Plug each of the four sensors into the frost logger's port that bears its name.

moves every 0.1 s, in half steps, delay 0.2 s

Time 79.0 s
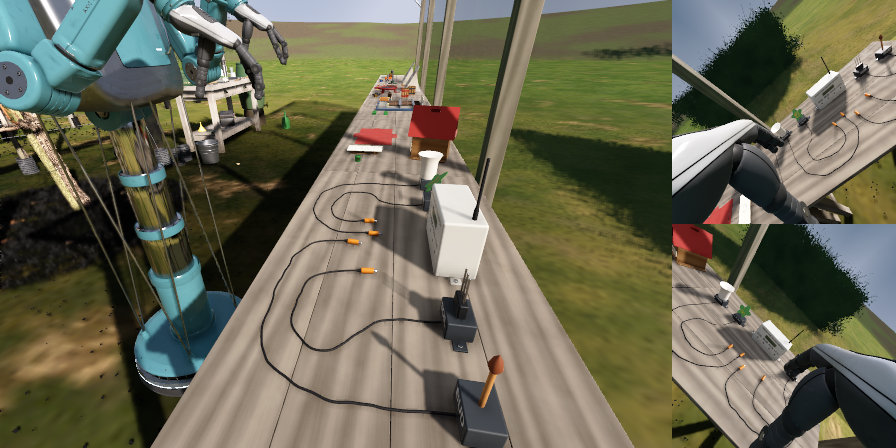C529 R448514409500600500600500493096t515488623i521606624m504606625e369509395 L446503502500600500400500507096t515512623i521394624m504394625e387509535

hold
R500502500 L500502500
R500510500e501510498 L500510500e499510497
R500522500e502520496 L500520500e499522493
R500532500e502532496 L500530500e499532493
R500538500e501538498 L500538500e498540495
R500546500e499542497 L500548500e495546496
R500554500e495544498 L500554500e490548498
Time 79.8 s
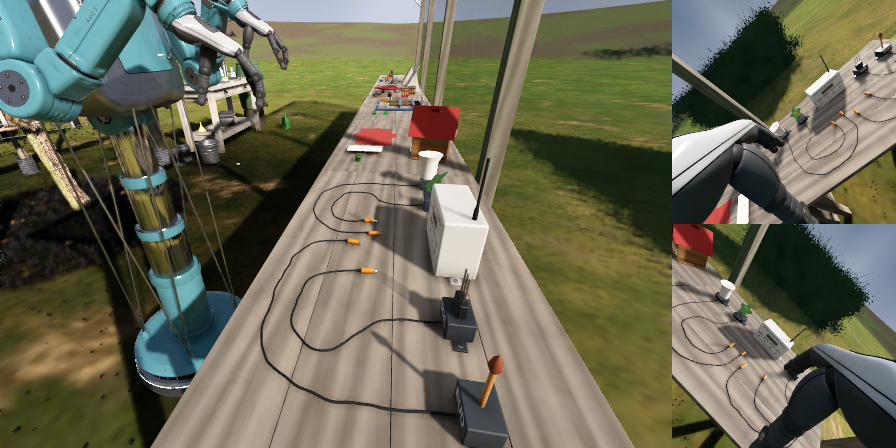C529 R448518409500600500600500493096t515488623i521606624m504606625e369513395 L446507502500600500400500507096t515512623i521394624m504394625e386514534

R500550500e496542498 L500550500e493546497
R500542500e501542498 L500542500e498542495
R500538500e503542497 L500540500e500542491
R500542500e503542497 L500542500e498544490
R500544500e501542498 L500542500e498544490
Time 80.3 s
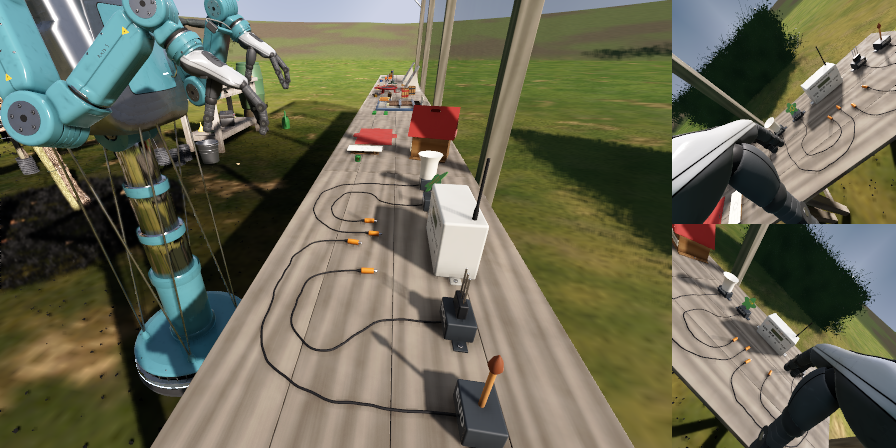C529 R448531409500600500600500493096t515488623i521606624m504606625e368525394 L446520502500600500400500507096t515512623i521394624m504394625e384526533

R500544500e501542498 L500542500e496544489
R500544500e501542498 L500544500e496544489
R500540500e503542499 L500542500e499544488
R500540500e503542499 L500542500e499544488
R500542500e503542499 L502542501e497544488
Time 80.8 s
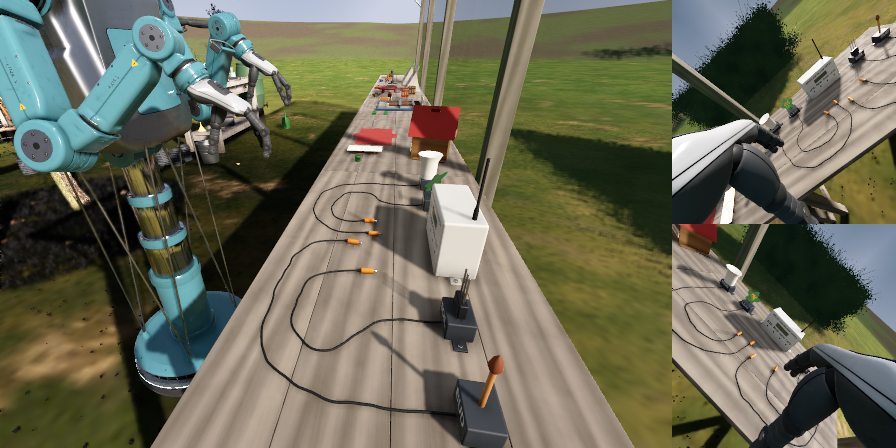C529 R448543409500600500600500493096t515488623i521606624m504606625e368537394 L446532502500600500400500507096t515512623i521394624m504394625e383538530

R500544500e501542498 L500542500e497544488
R500542500e503542497 L500542500e499542488
R500540500e503542497 L500542500e500542489
R500542500e503542497 L500542500e499542488
R501542498e503542499 L500542500e499542487
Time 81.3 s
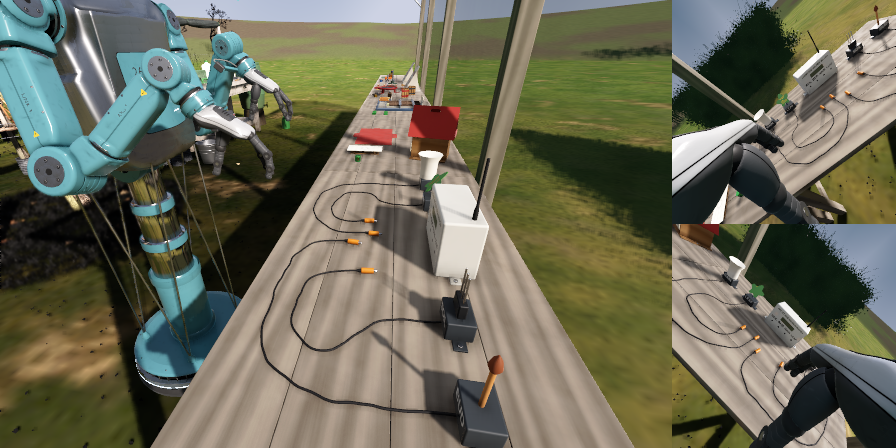C529 R448554409500600500600500493096t515488623i521606624m504606625e368548393 L446543502500600500400500507096t515512623i521394624m504394625e382550527

R500542500e503542497 L501540498e499542487
R500540500e503542497 L500540500e499542487
R500540500e503542497 L500542500e500542489
R500534500e508542497 L502540501501500503500e508542492
R500524500e511536496 L502530501e513534495
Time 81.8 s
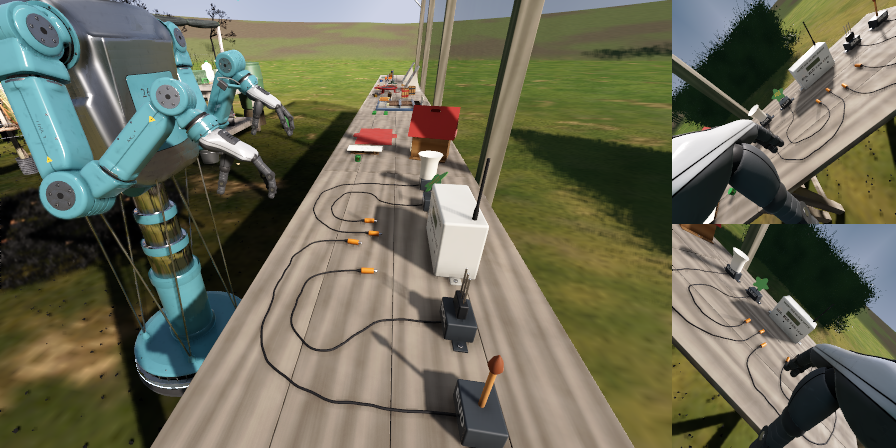C529 R448566409500600500600500493096t515488623i521606624m504606625e369560392 L446555502500600500400500507096t515512623i521394624m504394625e382562524

R500512500e508520497 L502518501e510520498
hold
L498502499
hold
hold
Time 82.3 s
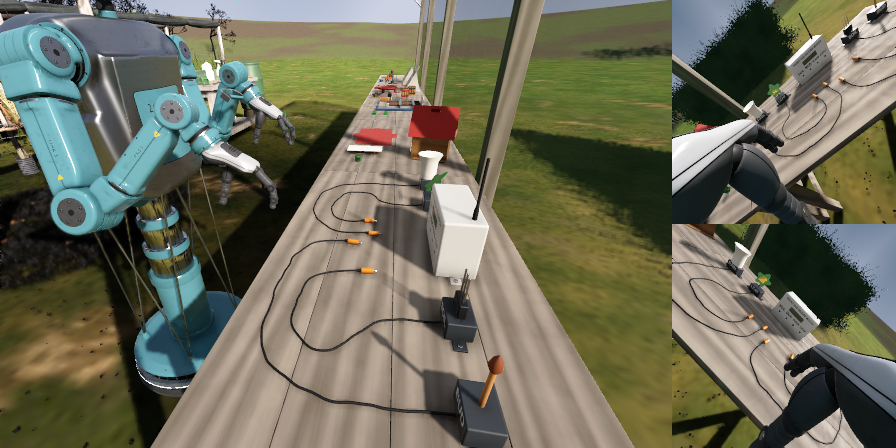C529 R448571409500600500600500493096t515488623i521606624m504606625e371567392 L446561502499600501400499507096t515512623i521394624m504394625e384570523

hold
B501499498
B506496491
B514492478
B523486464
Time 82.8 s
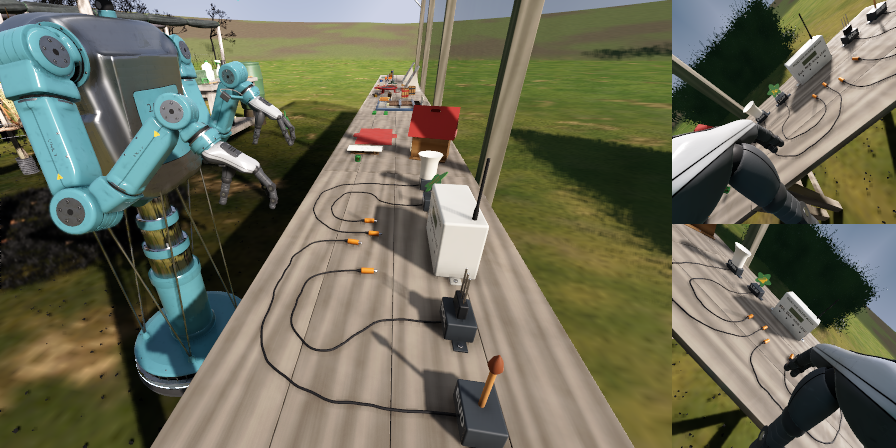C529 R448571409500600500600500492096t515488623i521606624m504606625e371567392 L446561502499600500400499508096t515512623i521394624m504394625e384569523

B530480452
B536476442
B540473435
B542471430
B543470428
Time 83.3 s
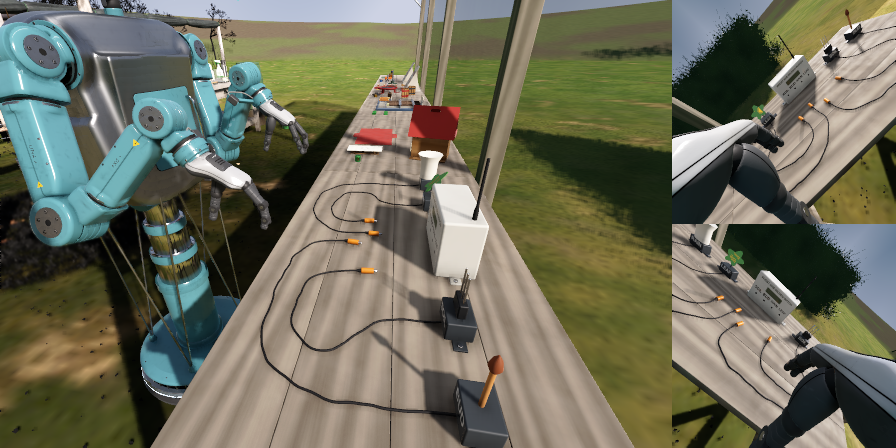C529 R449571384500600500597500477096t515488623i521606624m504606625e370567379 L461561476499600501403499523096t515512623i521394624m504394625e402569506

B542471430
B540473434
B536476441
B530480450
B523485461
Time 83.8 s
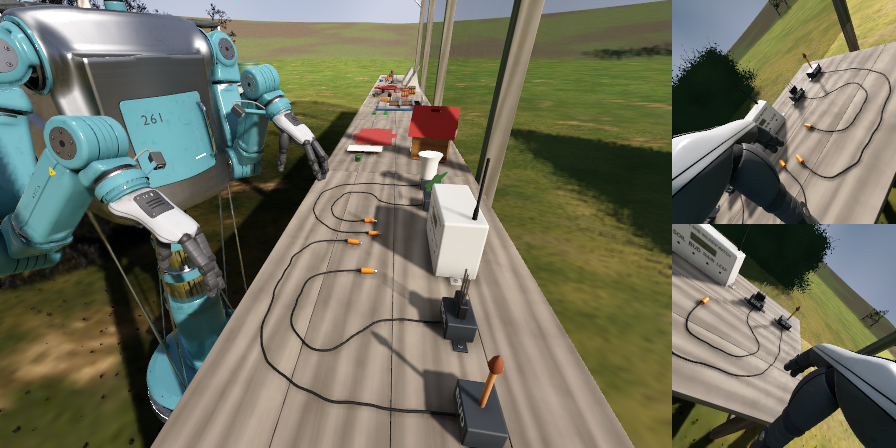C529 R441571340500600500588500452096t515488623i521606624m504606625e363567357 L477561426499600501412499548096t515512623i521394624m504394625e429569471

B516490474
B508495488
hold
hold
hold
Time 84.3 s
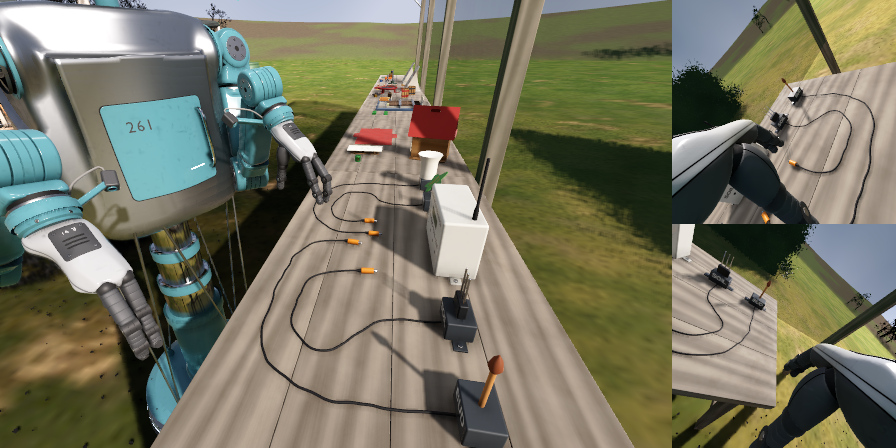C529 R433571320500600500581500441096t515488623i521606624m504606625e358567347 L480561400499600501419499559096t515512623i521394624m504394625e438569451

hold
hold
hold
hold
Lm500503500
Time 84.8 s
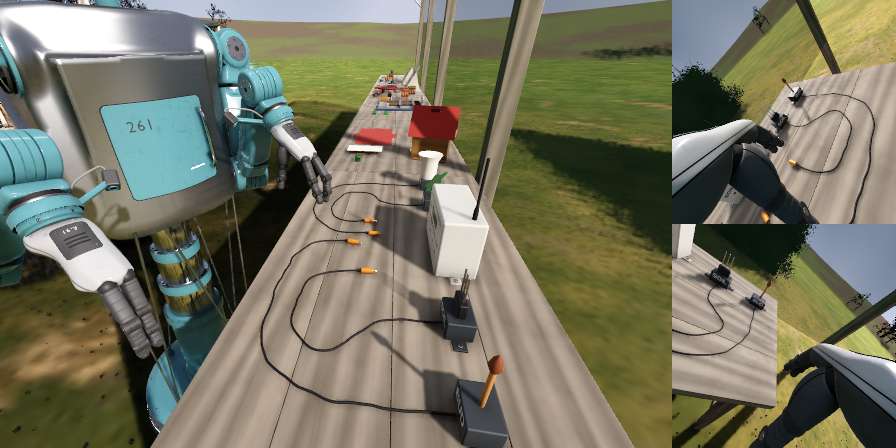C529 R433571321500600500581500441096t515488623i521606624m504606625e358567347 L480561401499600501419499559096t515512623i521394624m504394625e438569452

Li498500500m500520498
Li496500500m500547483
Li495500500m502555459
Lm502539454
Li498500500m502515468
hold
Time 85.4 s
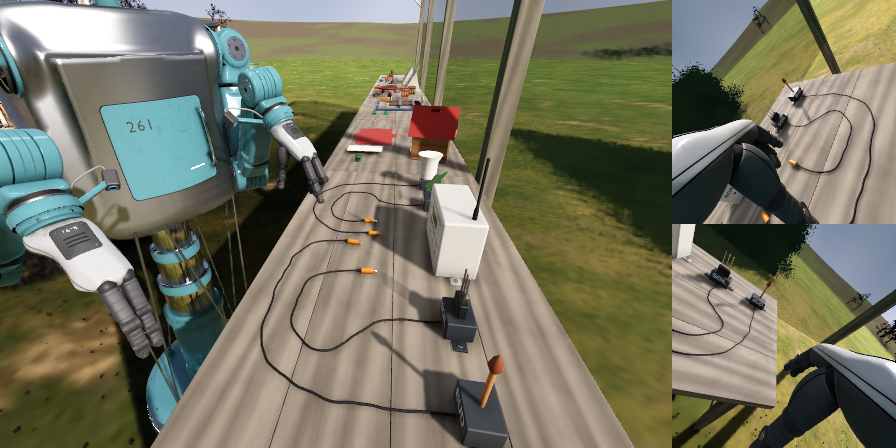C529 R433571321500600500581500441096t515488623i521606624m504606625e358567347 L480561401499600501419499559079t515512623i518394624m504441607e438569452

Lm500500496
Lt500499500i500501500
L511508509502510496500t500494501i499507501m500500499e514504524
L526520520501522492500t500489501i500511501e532510556
L534526528502530490500t500486501i500514498e548510580
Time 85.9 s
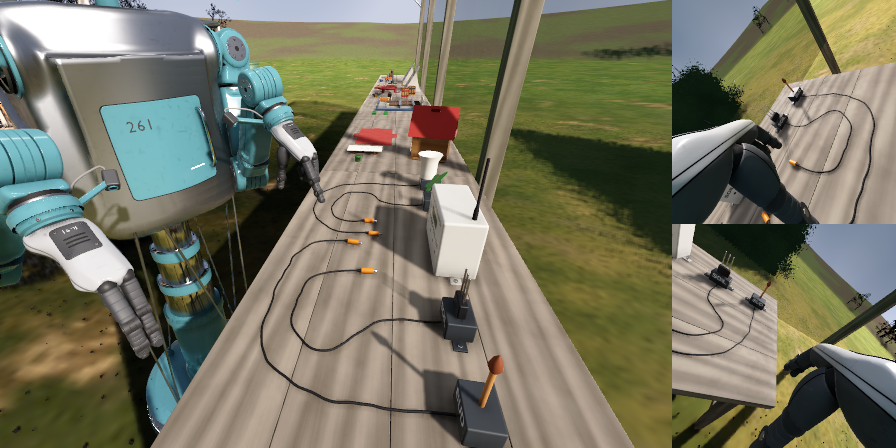C529 R433571321500600500581500441096t515488623i521606624m504606625e358567347 L480561401499600501419499559071t515512623i516395624m506456575e438569452

L535526529502534490500t500487496i500514492e555502594
L534526526502534490500t500488489i500514484e555494598
L533528525503534488500t501488483i501511485e537492589
L530526526503536488500t500491486i501510491
L529526524503536488500t500489492i501510497
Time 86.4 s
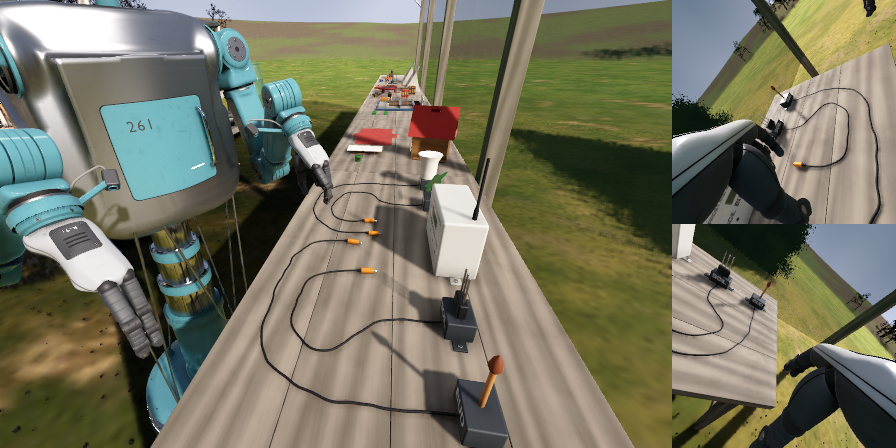C529 R433571321500600500581500441096t515488623i521606624m504606625e358567347 L489568407509600502438504578040t516492620i515418617m506456574e450570472

L527526523503536488500t501489497i501505500
L527526523503536488500t501494499i501505500
L527528523503536488500t500499500
L525530522503534488500t500501500
L525530522502534490500t500499500
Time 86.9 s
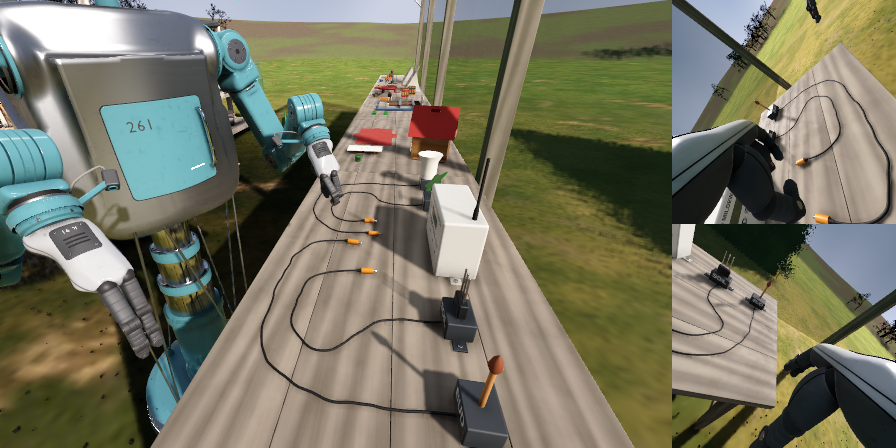C529 R433571321500600500581500441096t515488623i521606624m504606625e358567347 L497575414521598501468506595018t517477607i517430608m506456574e455567490

L525532522502536490500t500500499i500501500
L524534519503536488500t500497499i500504499m500500499
L522538519501536487500t501497500i499500500m500501500
L519542517503536488500t500496500i500503499m500500499e506484527
L517546516503534488500t500499500i500498500m500500501
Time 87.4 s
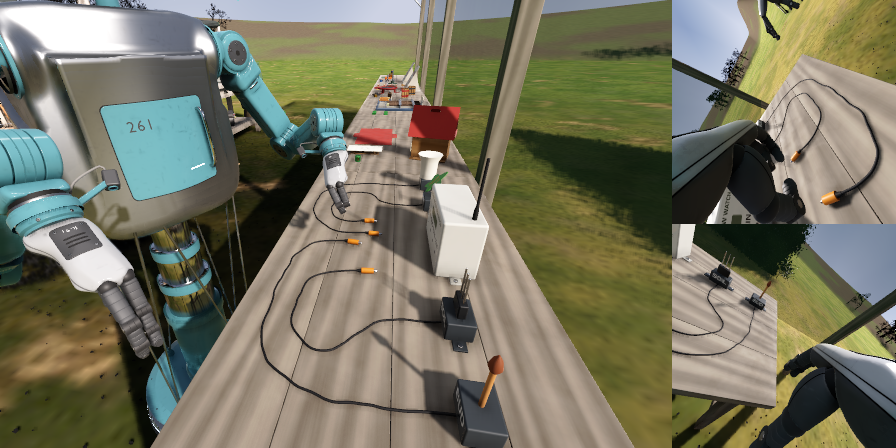C529 R433571321500600500581500441096t515488623i521606624m504606625e358567347 L504583419530595495502505600016t517476606i518433608m506456574e459561504

L514550513503532488500
L509552508503530488500
L505536504501520492500
hold
L499502502500502500500
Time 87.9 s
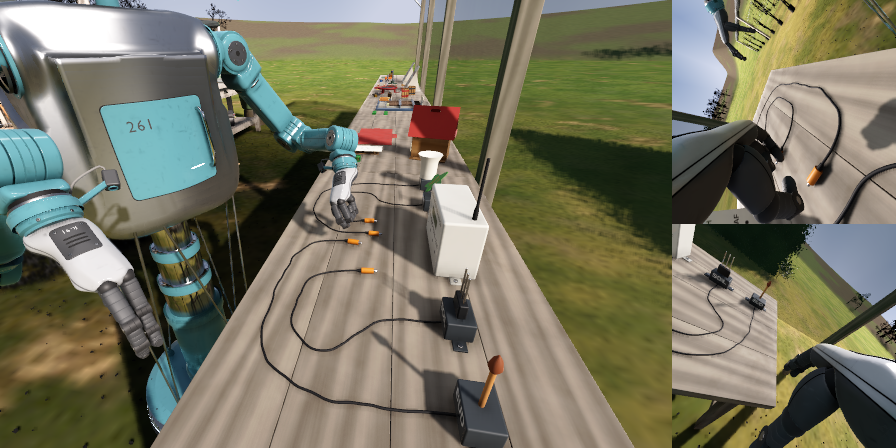C529 R433571321500600500581500441096t515488623i521606624m504606625e358567347 L509596423537592486533501594014t517474606i517433607m506456575e461557509

hold
L500500500
hold
L499514497502496501500
L497534497502490501500
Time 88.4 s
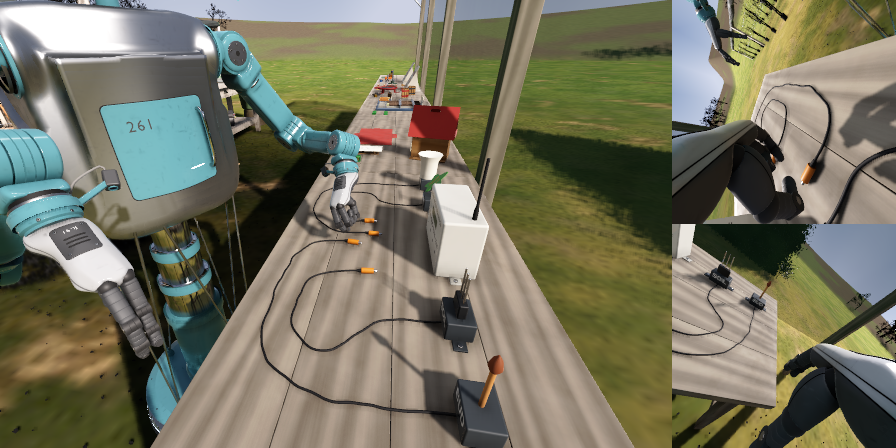C529 R433571321500600500581500441096t515488623i521606624m504606625e358567347 L509598423538591485536500593014t517474606i517432607m506456575e461557509

L497544497500488500500
L498542499500490500500i500501500
L498532499t500496500i500505500
L500524500
L500516500t501496500i501505500
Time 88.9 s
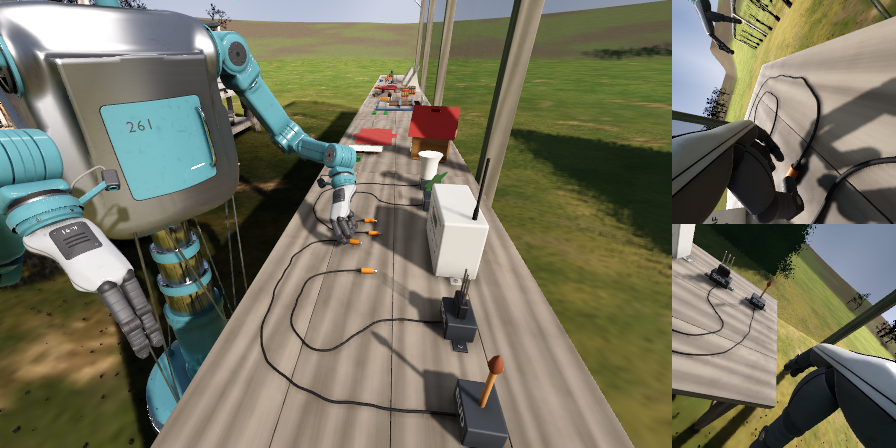C529 R433571321500600500581500441096t515488623i521606624m504606625e358567347 L508607422539592488529500596014t517474606i517433607m506456575e457560507

L500508500i501505500
Lt500498500i500505500
L500502500t500498500i500505500
Lt500497500i500505500
L500502500i500499500
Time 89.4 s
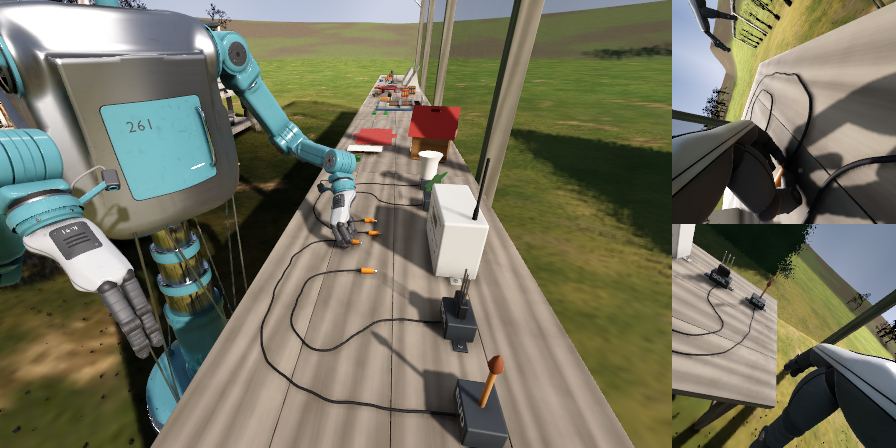C529 R433571321500600500581500441096t515488623i521606624m504606625e358567347 L508609422539591488529500596005t518469606i518441608m506457575e457560506

Lt500498499i500502499m500500499
Lt501495497i501506496m500500497
Lt501491495i502510494
L502492501t501492496i502510495m500500497
L502478501t501493497i502509496m500500497
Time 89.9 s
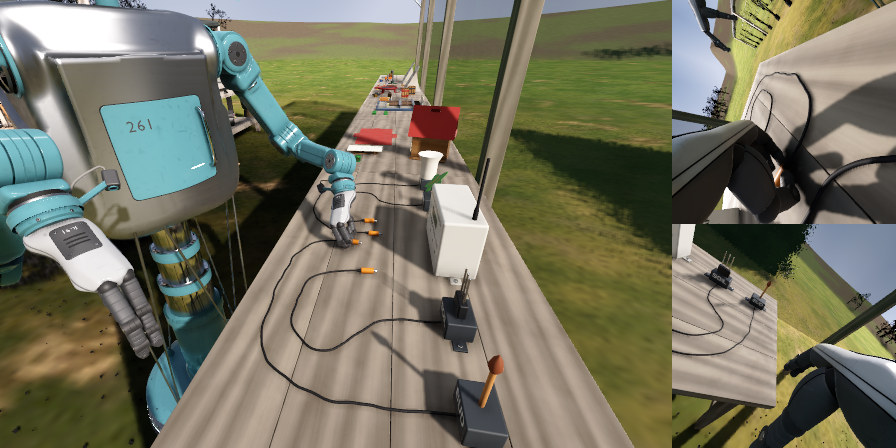C529 R433571321500600500581500441096t515488623i521606624m504606625e358567347 L508610422539591488529500596002t518466606i518442607m506456573e457561506

L515466500503498499500t500497499i501506498m500500497
L530460500504496500500m500500497
L550460500508494501500i500505498m500500497e538492478
L569464502513492501500i501505497m500500497e548490466
L584474502515492500500m500500497
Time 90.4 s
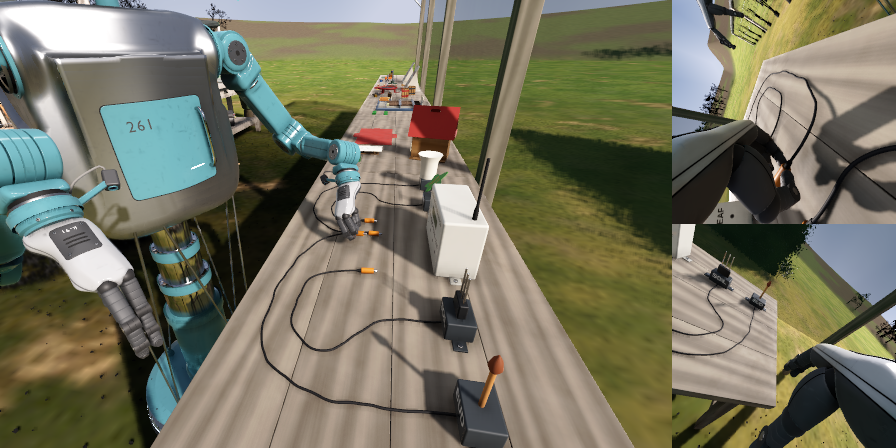C529 R433571321500600500581500441096t515488623i521606624m504606625e358567347 L513602423539592491527497596002t518466606i518442608m506456568e460559506

L591484501515490500500
L592494499515492500500t500496498i501506497m500499497
L586504498513494499500t500495497i501507496
L573510497507496499500t500494497i501508496
L561512496t501493496i502509495
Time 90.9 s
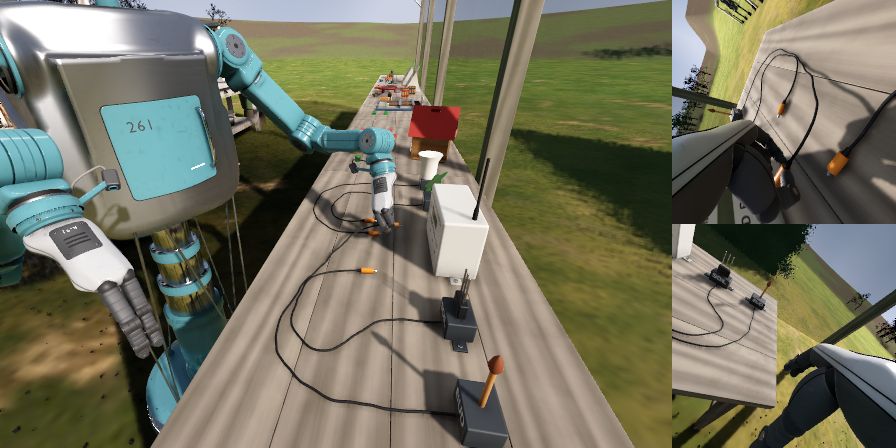C529 R433571321500600500581500441096t515488623i521606624m504606625e358567347 L536598423538592507520484597002t518466606i519442608m506456564e475554494

L545508496t501492496i502510494
L532504497t501491496i502511494
L519502497t500493497i501509495
Lt500496498i501506497
Lt500497498i501505497
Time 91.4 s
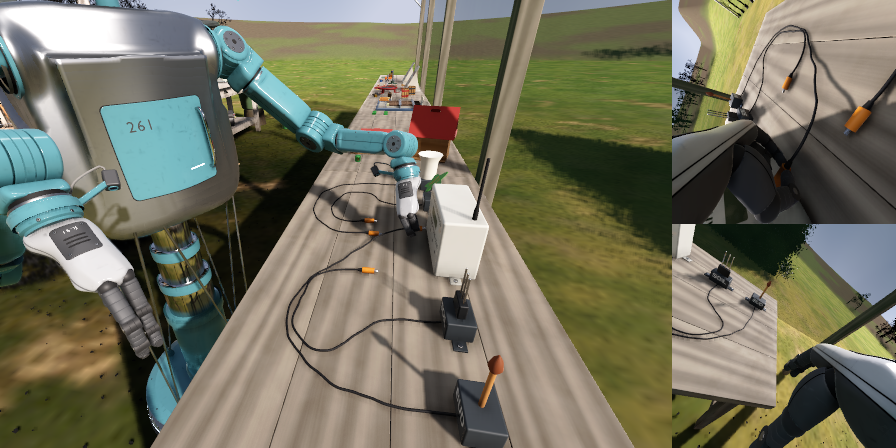C529 R433571321500600500581500441096t515488623i521606624m504606625e358567347 L549600423538592509519483597002t518466606i518443608m506455563e482550484

hold
hold
L502500501501498503500
L504502500502496505500
L505502498502498505500
L507500499
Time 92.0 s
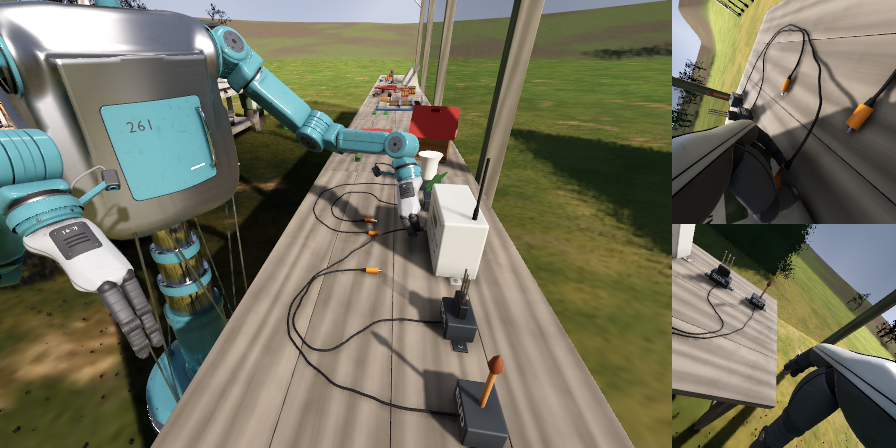C529 R433571321500600500581500441096t515488623i521606624m504606625e358567347 L550600423538592510518482597002t518466606i518442608m506455563e483550483

L509500500
L509500500
L509500500
L512500499
Lt500497499
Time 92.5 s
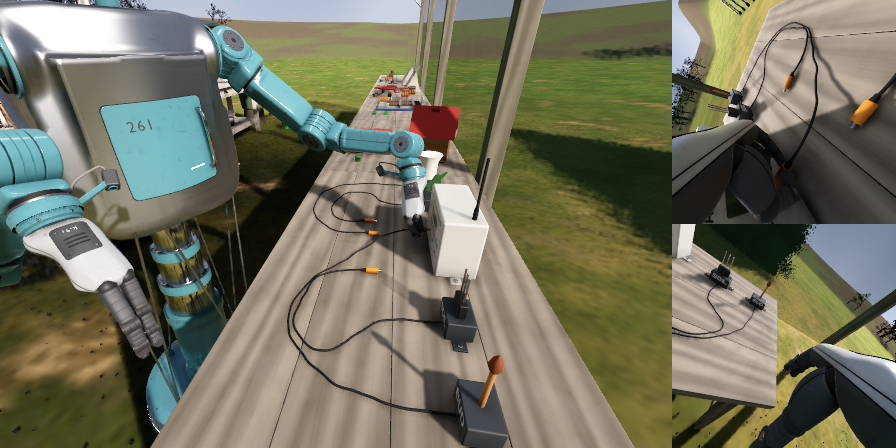C529 R433571321500600500581500441096t515488623i521606624m504606625e358567347 L552600422535593511518482597002t518466606i518442608m506455563e485548480

L506498501t499496498i501507496
Lt499495498i501508496
Lt500494497i502509495
Lt500492496i502510494
L507498503t501484492i504517489m500500501
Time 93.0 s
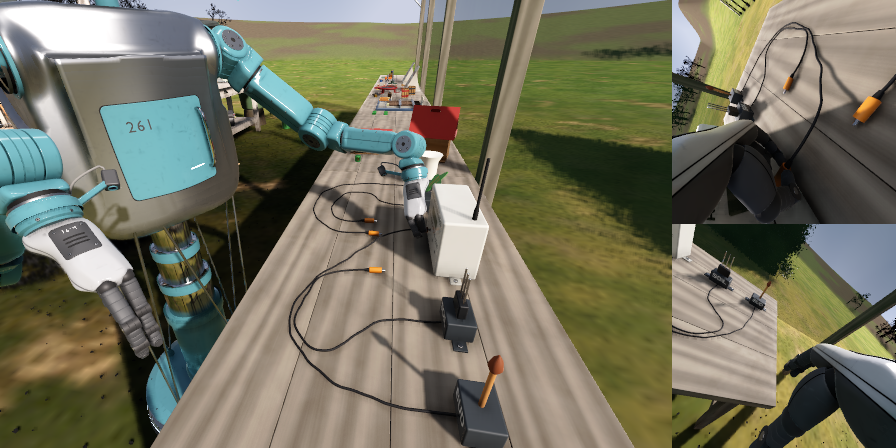C529 R433571321500600500581500441096t515488623i521606624m504606625e358567347 L553600422535593511518482597002t519466606i518443608m506455563e485548479

L508498506t502476485i506523482
L510498507
L513496506t502475484i506525481
L518496504m500500499
L520496504498498499500i506525480
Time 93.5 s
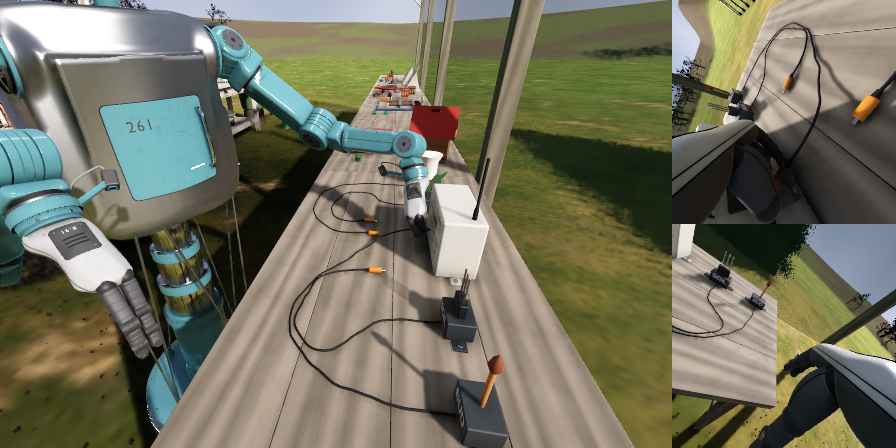C529 R433571321500600500581500441096t515488623i521606624m504606625e358567347 L553601422535593511518482597001t518465606i518442608m506455564e485547479

L521494503
L523494503
L525492502
L530492502
hold
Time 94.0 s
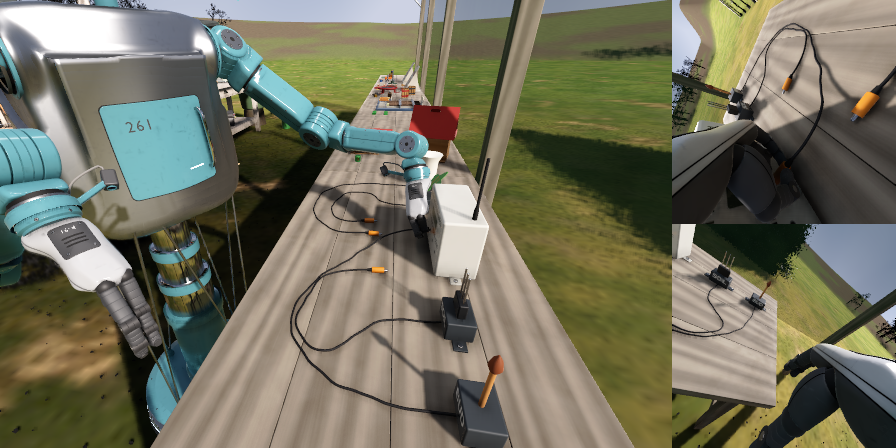C529 R433571321500600500581500441096t515488623i521606624m504606625e358567347 L554601423534593510519482597000t519464605i519443608m506455563e486547478

hold
L514494502
L508494501
L502494501
L496496500
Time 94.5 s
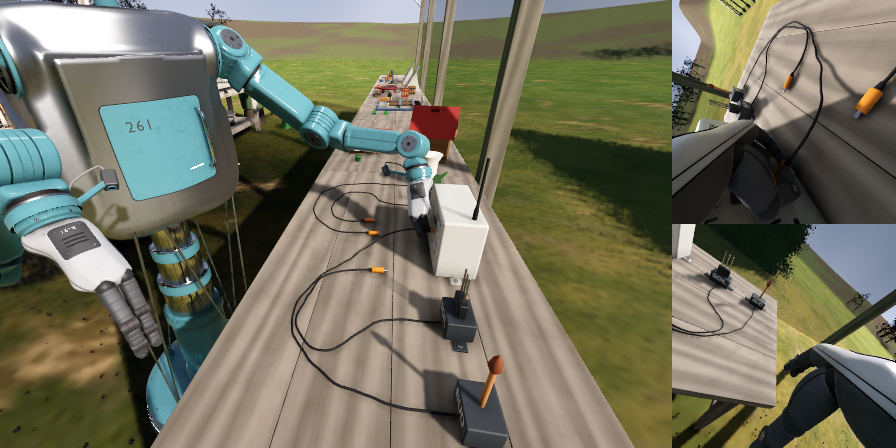C529 R433571321500600500581500441096t515488623i521606624m504606625e358567347 L555601423535593510518482597000t519464605i519442608m506455563e487546477

L496496500
L496496498
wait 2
L500496500t502484490i504518488
L501496498t501496498i501505498
Lt500501500i500499500
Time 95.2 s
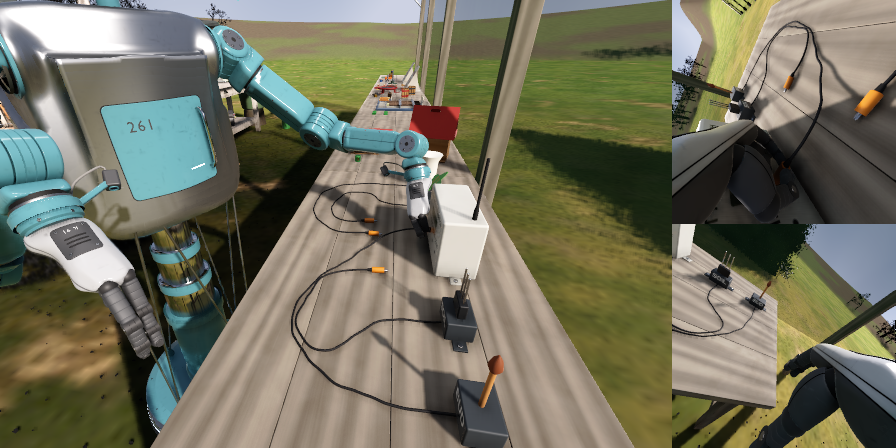C529 R433571321500600500581500441096t515488623i521606624m504606625e358567347 L555600423535593510517483597000t518464605i518442609m506455563e486547479

Lt500501500
L502502501t500502500i500499500
Li500499499
Lt499506500i499494499m500501503
Lt499506500i499494498m500501506
Lt499503500i499496499
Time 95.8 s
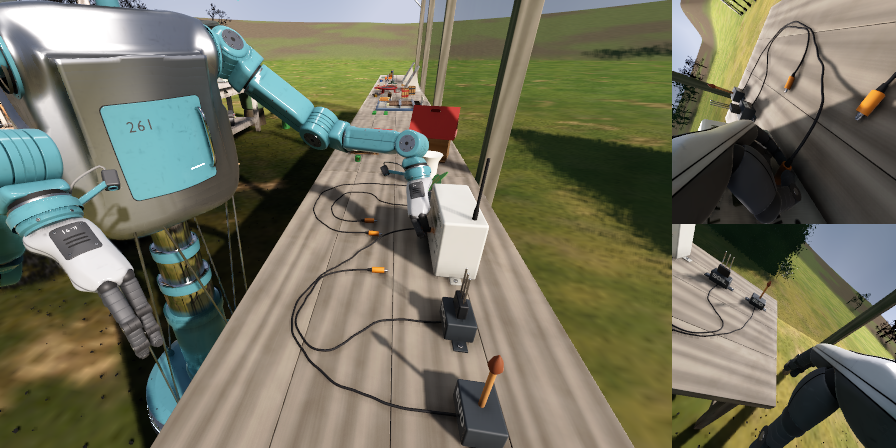C529 R433571321500600500581500441096t515488623i521606624m504606625e358567347 L555600422535593510518483597004t518467606i518440609m506455563e486547478

Lt500499501i500500499m500500506
L499500502i500501500m500500506
Lt500499500
hold
Li500501500m500500501
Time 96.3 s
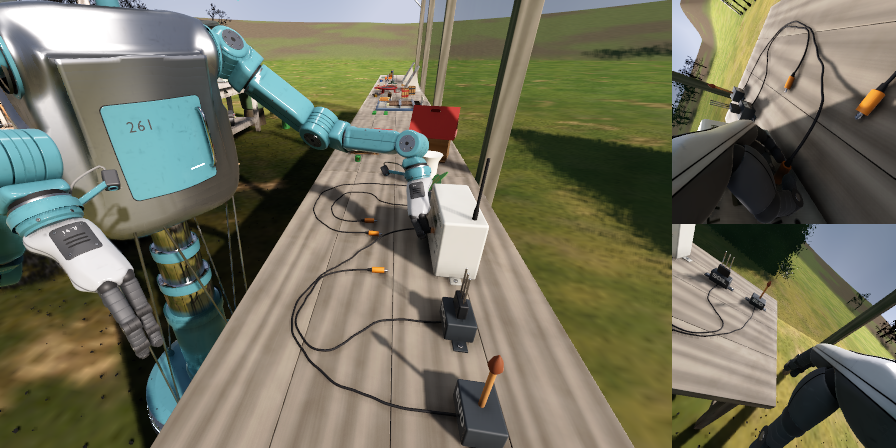C529 R433571321500600500581500441096t515488623i521606624m504606625e358567347 L555600422535593510518483597010t518471607i518435607m506457571e486547478

hold
L496488500
L490466502
L473450508498500499500t500503500i500497500
L447446516494502499500
L423456527488504497500
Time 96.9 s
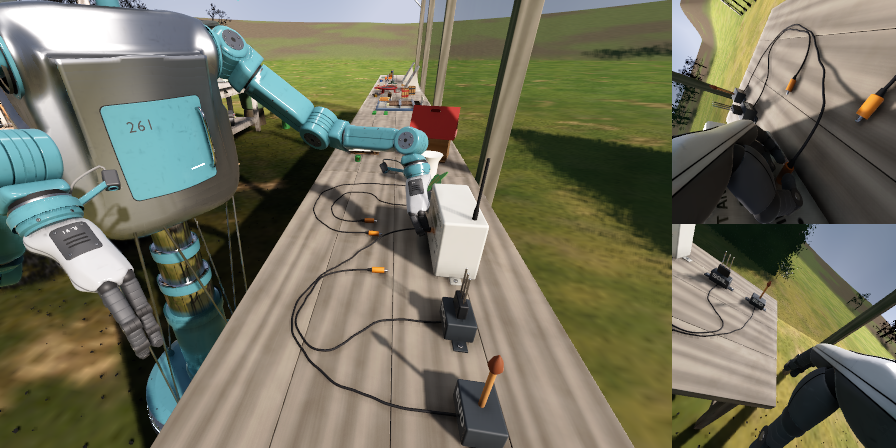C529 R433571321500600500581500441096t515488623i521606624m504606625e358567347 L554597423535593510518483597009t518470606i518436608m506457574e486547480

L405474532484504497500
L400500534484504497500e426528588
L407526533484504497500
L430542526486504498500
L460550515490502498500
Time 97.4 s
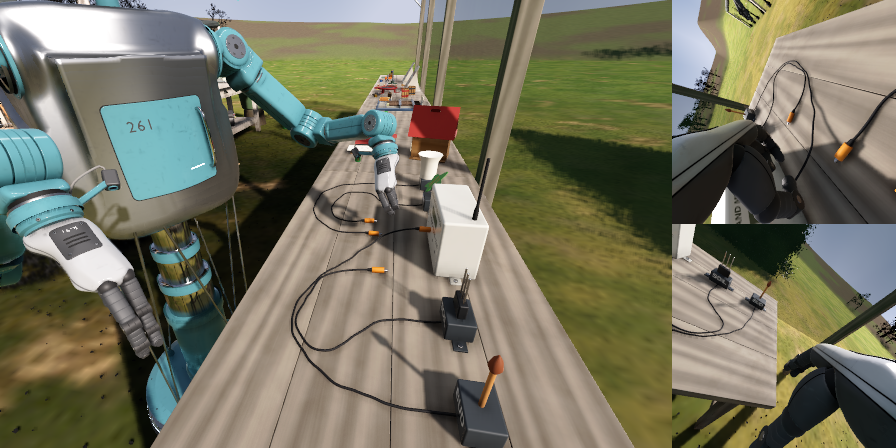C529 R433571321500600500581500441096t515488623i521606624m504606625e358567347 L533588429538592499520492598013t518473606i518433608m506457574e473552502

L483542508496502500500
hold
L500504500500500500500
hold
hold
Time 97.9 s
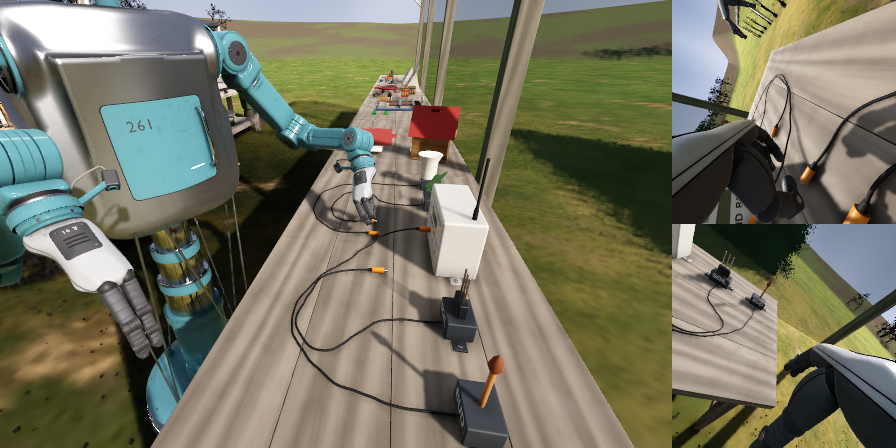C529 R433571321500600500581500441096t515488623i521606624m504606625e358567347 L523598433539591491522500598013t518473606i518433608m506457574e462556510

L500520500
L500540500
L498546499499498502500
L499540497t500498500i500503500
L500530500t500495500i500505500
